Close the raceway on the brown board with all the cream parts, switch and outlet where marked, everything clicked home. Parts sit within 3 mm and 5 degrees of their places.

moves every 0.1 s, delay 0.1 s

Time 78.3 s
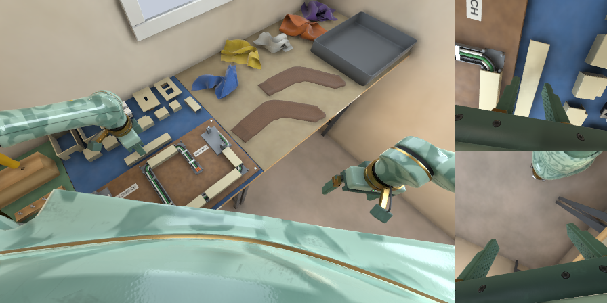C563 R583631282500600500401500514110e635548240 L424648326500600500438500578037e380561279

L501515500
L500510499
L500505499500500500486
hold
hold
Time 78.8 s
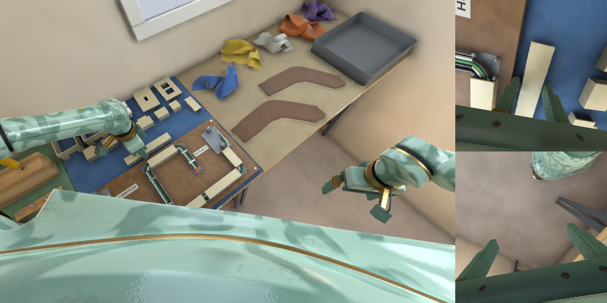C563 R583631282500600500401500514110e635548240 L425655326500600500438500578030e382564279

hold
hold
L500500500500500500490
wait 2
L500493500
L501485499500499500500
L506473495500493500500
L512467488500485500500
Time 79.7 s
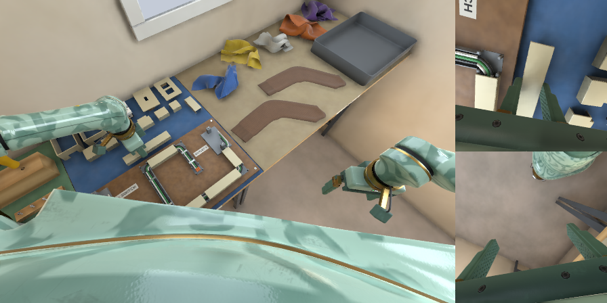C563 R583631282500600500401500514110e635548240 L425651326500600500436500577030e381563279

L520472480500475500500
L526483474499466500500
L529492470499462500500
L530497470500461500500
L530499470500461500500
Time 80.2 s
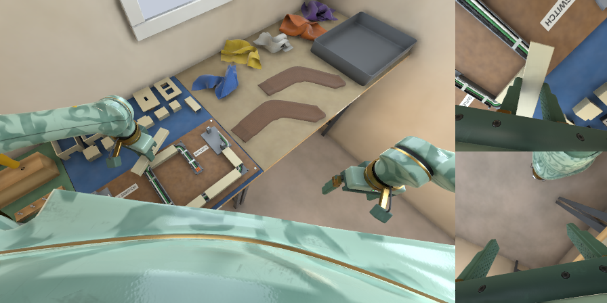C563 R583631282500600500401500514110e635548240 L437640314499600500406499534030e379560278

L530500469500461499500
L530501469500461499500e510514504
L529502470500461500500
L527504474500465500500
L523506477499470499500
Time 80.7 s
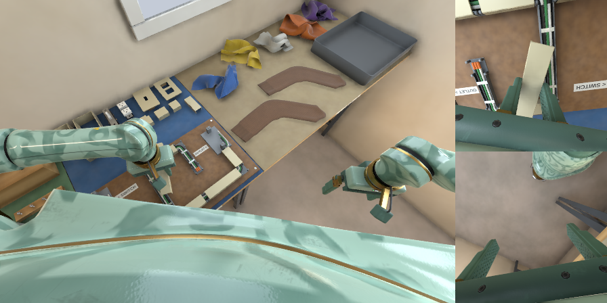C563 R583631282500600500401500514110e635548240 L452640298500600500406500465030e384567279

L517509483500478499500
L511510488500484500500
L506507494
L502502498500497500500
hold
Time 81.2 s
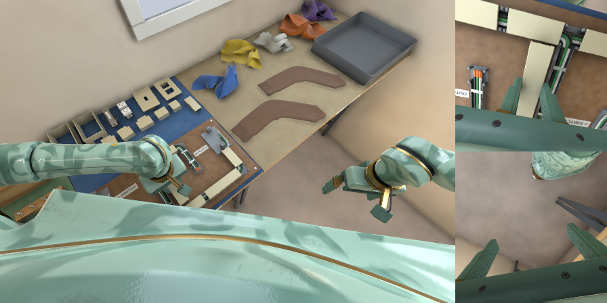C563 R583631282500600500401500514110e635548240 L459644291500600500421500439030e389574279

hold
L489501492
L479502484501500500500
L478502483
L483502487501500501500
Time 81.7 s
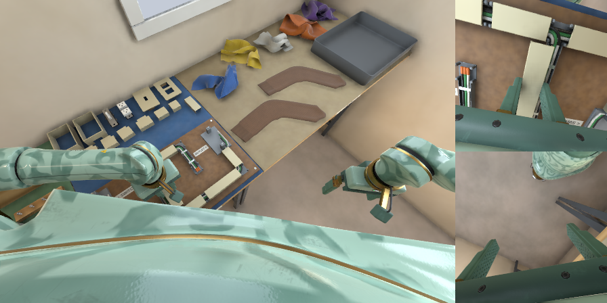C563 R583631282500600500401500514110e635548240 L453645287500600501421501438030e385573275

L491505493
L497507497
L501505499
L502502498
L501505498499500499500
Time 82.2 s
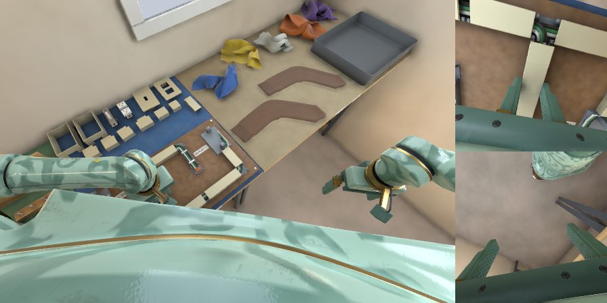C563 R583631282500600500401500514110e635548240 L450647285499600501421500438030e382571272

L500509499498500498500
L500511500
L499511500499500499500
L499511500
L500511500
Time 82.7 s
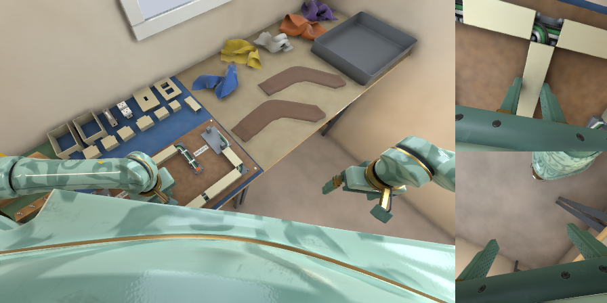C563 R583631282500600500401500514110e635548240 L450651285501600499421500438030e383572272

L499512500
L499511499
L499506499
L499500500
L500499500
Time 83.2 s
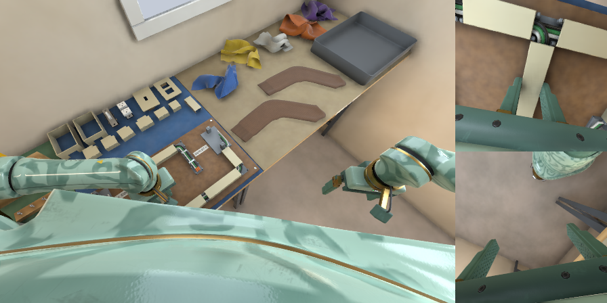C563 R583631282500600500401500514110e635548240 L450651285501600499421500438030e383572271

hold
hold
hold
hold
L500499500500500500511
hold
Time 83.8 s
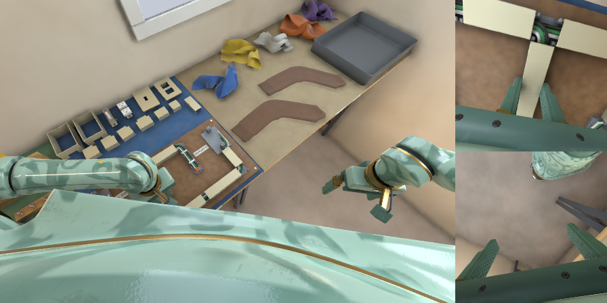C563 R583631282500600500401500514110e635548240 L451651285501600499421500438033e383572271

hold
L500498499
L500491499
L497484501
L485480509
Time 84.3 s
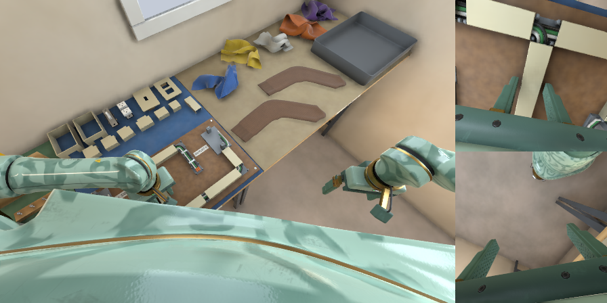C563 R583631282500600500401500514110e635548240 L450649285501600499421500438041e383572271

L471479517500500500540
L456482524500500500540
L445487528500500500526
L440489530
L440490531
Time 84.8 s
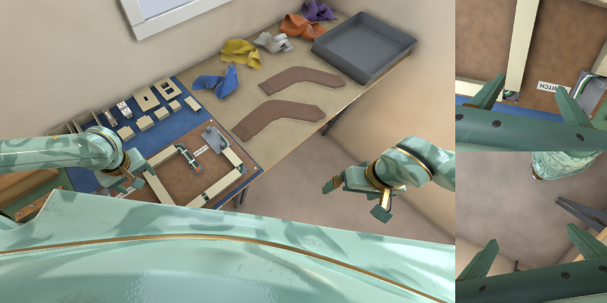C563 R583631282500600500401500514110e635548240 L430640296501600499421500438082e372556268

L440493532
L440495532
L439497532
L439499532
L439500532500501501500
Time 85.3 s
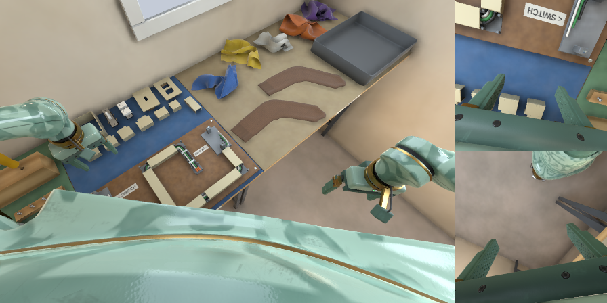C563 R583631282500600500401500514110e635548240 L398637313502600499422501438082e366542262

L440500532
L440500532
L441500531501500501500
L447503527e510515519
L455506523
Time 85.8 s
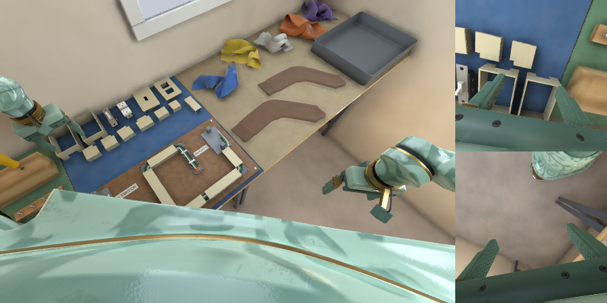C563 R583631282500600500401500514110e635548240 L367637330502600500422501438082e368545266

L467509518
L478511512
L489508506
hold
hold
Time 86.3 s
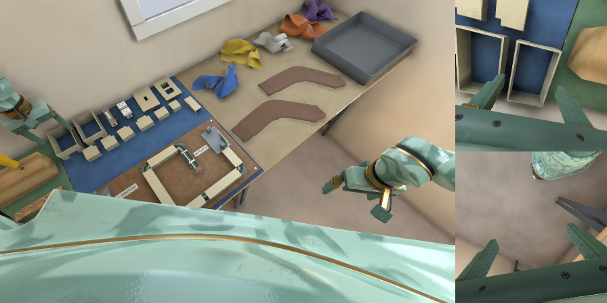C563 R583631282500600500401500514110e635548240 L354641337501600500422501438082e375553275

hold
hold
hold
L501508499500500501500
L501516498
L501518498
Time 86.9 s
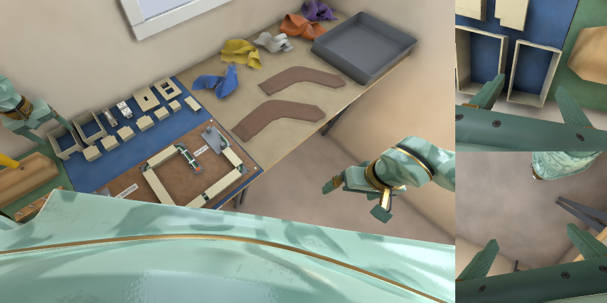C563 R583631282500600500401500514110e635548240 L354642337500600500421500438082e375554275

L500515499
L500511500
L501506500500500500483
L500502500
hold
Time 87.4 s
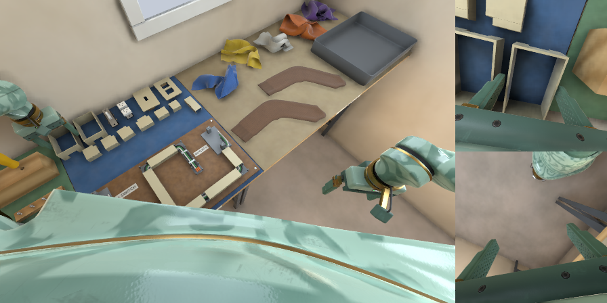C563 R583631282500600500401500514110e635548240 L354649336500600500421500438082e378559278

hold
hold
hold
L500486500500500500490
L502473498
L509469489
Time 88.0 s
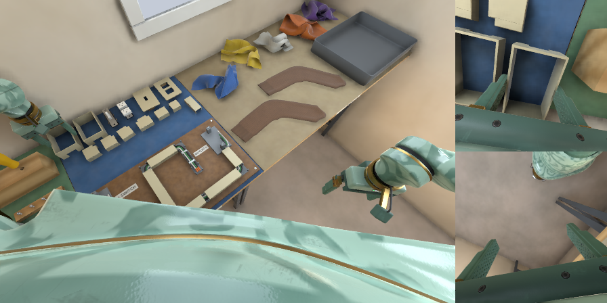C563 R583631282500600500401500514110e635548240 L354646336500600500421500438072e377557277

L520474477
L530480465
L537484457
L541487453
L542488452
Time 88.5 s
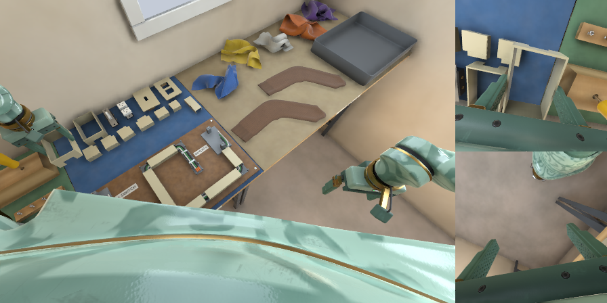C563 R583631282500600500401500514110e635548240 L368634321499600500421499438072e366541262

L542491451
L541494451
L541497451
L541499453
L538501458
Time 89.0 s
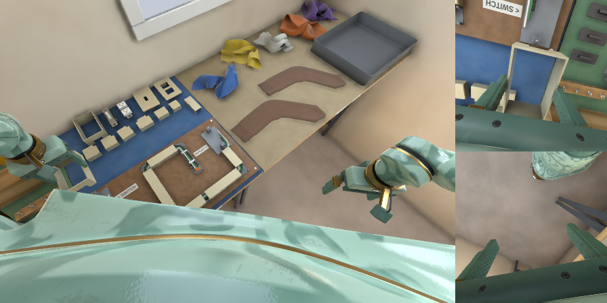C563 R583631282500600500401500514110e635548240 L389631295499600500421500438072e363525252

L532503464
L523507473
L515509482
L508507491
hold
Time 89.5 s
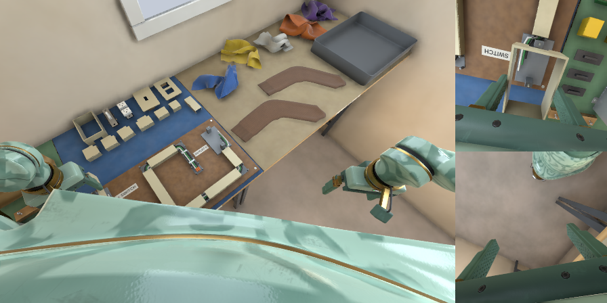C563 R583631282500600500401500514110e635548240 L402634281500600500422500438072e363525251

hold
hold
L502502497
L504504494
L505504493501500501500
L505505494
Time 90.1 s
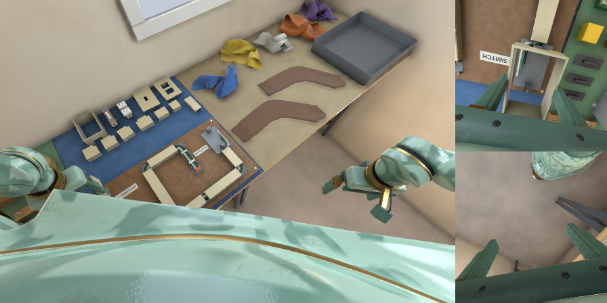C563 R583631282500600500401500514110e635548240 L403636279500600500422500438072e363526251

L503510496
L501516498
L500517499
L500514500
L500512500
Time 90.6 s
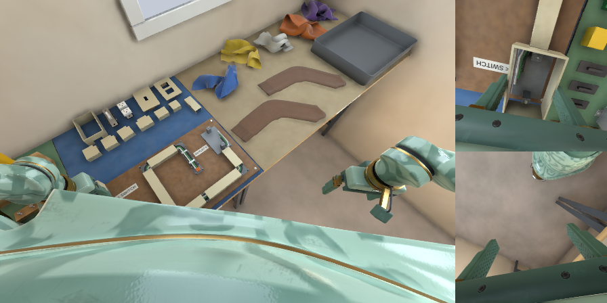C563 R583631282500600500401500514110e635548240 L404642278499600500422499438072e363532253

L500511500
L500510499
L500509499
L500510500
L500513500
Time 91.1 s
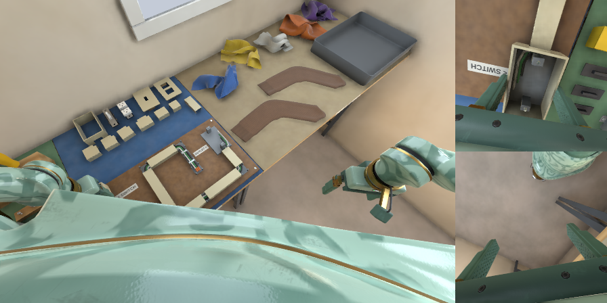C563 R583631282500600500401500514110e634548240 L404646278499600501422500438072e364536255

L500513500
hold
L500507500
L500501500
L500500500
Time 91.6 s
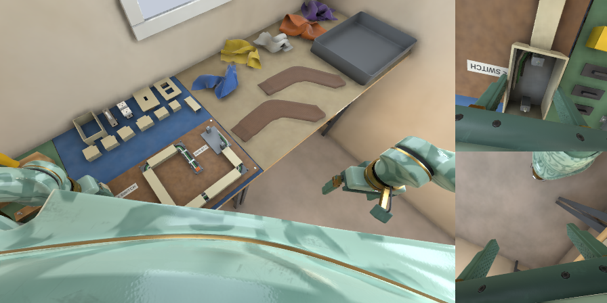C563 R583631282500600500401500514110e635548240 L404646278499600500422500438072e364536255

hold
hold
hold
L500500500500500500511
L500501500
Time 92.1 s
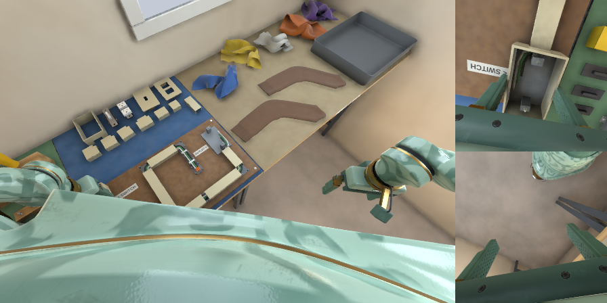C563 R583631282500600500401500514110e635548240 L404646278499600500422500438072e364536255

hold
L500498500
L500489500
L499481502
L494480512
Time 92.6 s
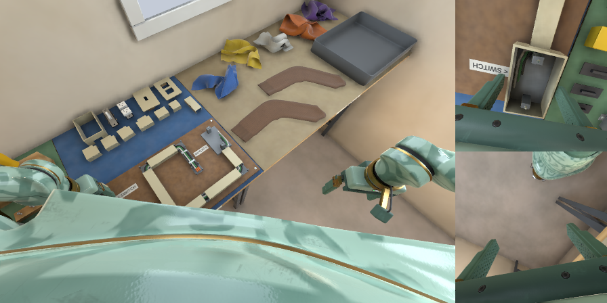C563 R583631282500600500401500514110e635548240 L404644278499600500422500438083e364535254

L488483525500500500475
L480489537
L476495545
L475501549
L476505549500501500500
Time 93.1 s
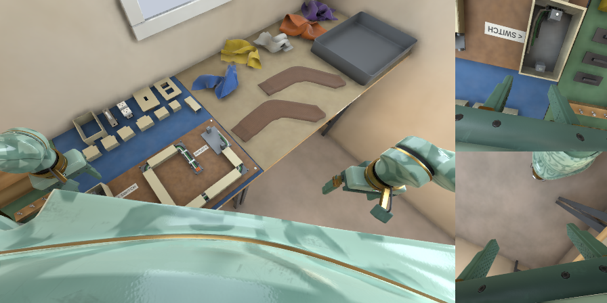C563 R583631282500600500401500514110e635548240 L395638295499600500422500438058e364531254

L476508548
L476509547500500500500
L478511541e509523521
L482511535
L487512526
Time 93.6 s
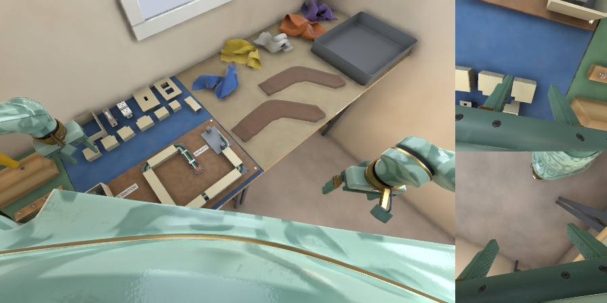C563 R583631282500600500401500514110e635548240 L383643319500600499421500439058e367543262

L491512516
L495508508
hold
hold
hold
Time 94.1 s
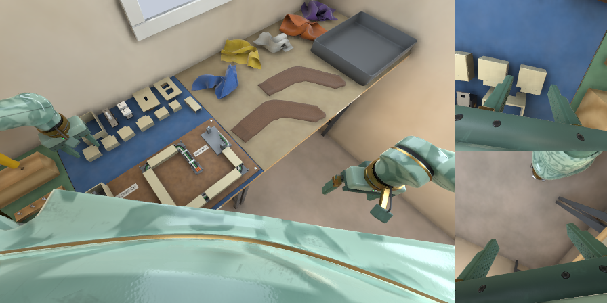C563 R583631282500600500401500514110e635548240 L380647325500600500421500439058e370549268

hold
L500505500
L500510500
L500512500
L500510500
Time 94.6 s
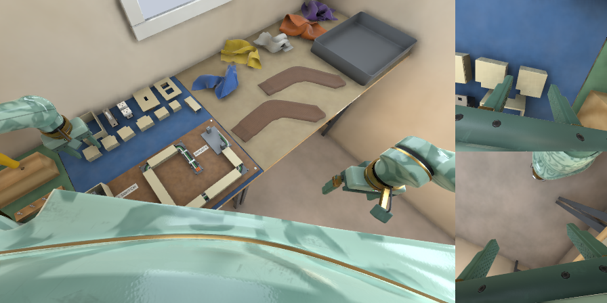C563 R583631282500600500401500514110e635548240 L380649325500600500421500438058e370550268

L499507499
L500504499
hold
L500500500500500499481
hold
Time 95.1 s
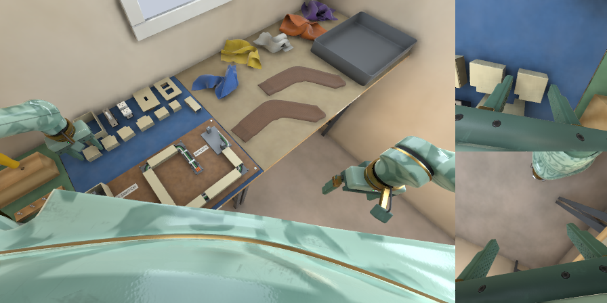C563 R583631282500600500401500514110e635548240 L380652325500600500421500439058e371552269

hold
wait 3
L500495500500500500490
L502489500500501500500
L509479498500507500500
L519472496500514500500
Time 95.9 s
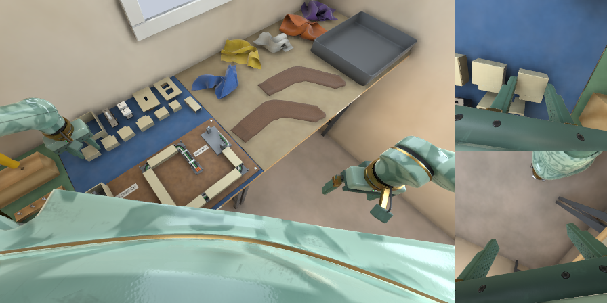C563 R583631282500600500401500514110e635548240 L380650325500600500421500439046e371551268

L531475493500525500500
L543485490499534500500
L548492489499539500500
L549495489500539500500
L549496489500539499500
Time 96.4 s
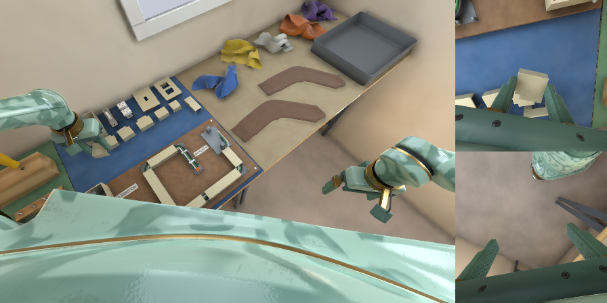C563 R583631282500600500401500514110e635548240 L398640321500600500401500483045e369547267

L549496489499539499500
L549497489499539500500
L548500489500538500500
L543503490500534500500
L536505492500529500500
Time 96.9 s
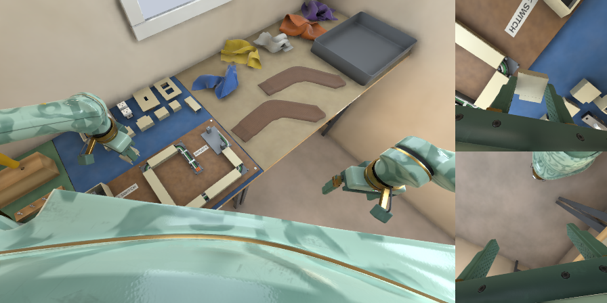C563 R583631282500600500401500514110e635548240 L423639315500600500415500552045e373553272

L527509494500522500500
L518511496500515499500e510510509
L509508497500507499500
L503502499
hold
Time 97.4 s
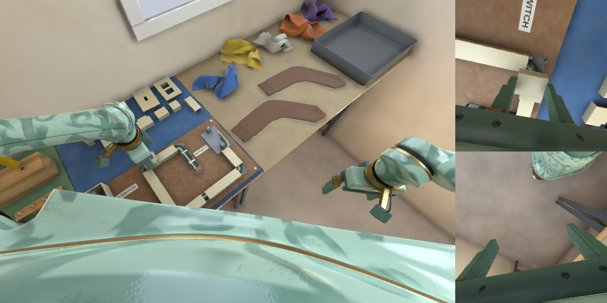C563 R583631282500600500401500514110e635548240 L436643312500600500438500579045e379560277

hold
L495501496
L490502493
L488502491
L489503491
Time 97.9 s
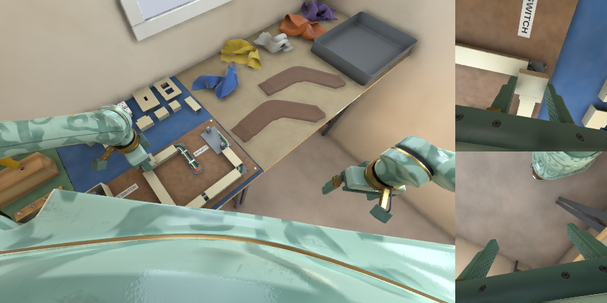C563 R583631282500600500401500514110e635548240 L434643311501600500438500579045e377559276

L493505494
L497508498
L500509500
L500510500
L500510500
